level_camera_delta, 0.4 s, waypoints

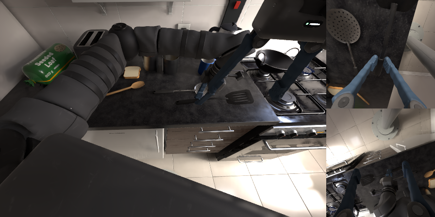R 186 197 190, 0 100 0, -99 0 16, 124. L 167 425 348, -17 98 5, -9 3 -100, 17. Camera 1416, 0 82 57, 100 0 0

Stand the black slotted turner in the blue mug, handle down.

R500500500500500500500 L548414613504505442483
